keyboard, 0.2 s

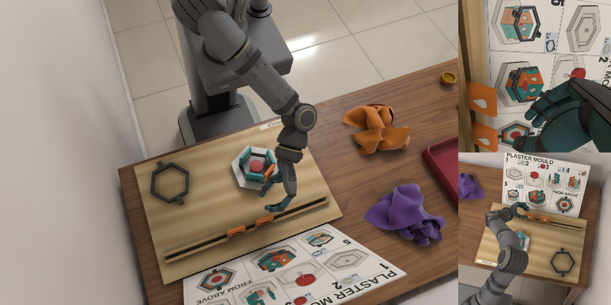R 88 737 199, -66 66 -36, 47 -1 -88, 22, tips 13 22 105, 17 56 105, 4 56 105. Base. Camera 870, -1 91 41, 100 1 0

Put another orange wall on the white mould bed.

> a3 f25 s15 e4 j1
